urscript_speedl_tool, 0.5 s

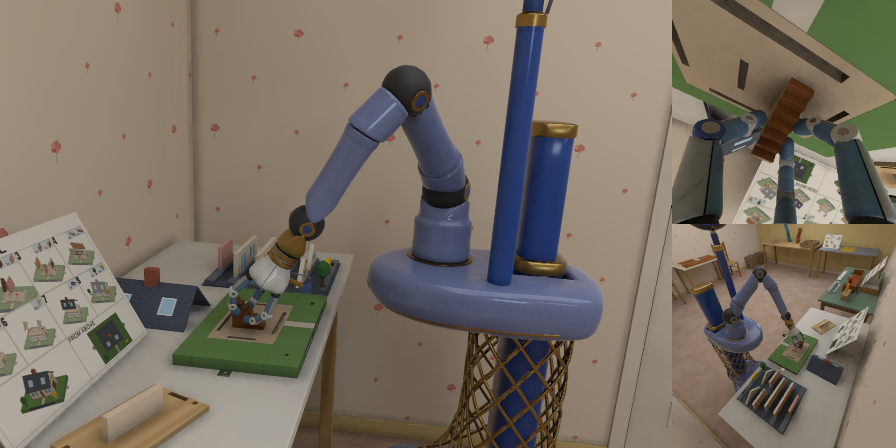R -178 478 1103, -52 85 9, -16 1 -99, 28, tips 0 -31 146, 13 11 143, -14 12 143. Base. Camera 522, 1 24 97, 100 -5 0

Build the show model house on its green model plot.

speedl(in_tool([-0.029, -0.004, -0.045, 0.01, 0.00, 0.02]), a=5)
rq_move(176)
set_thumb([0.000, 0.009, 0.001])
set_index([0.013, 0.001, 0.007])
set_middle([-0.012, 0.002, 0.006])
set_base([0.000, 0.000, 0.000])
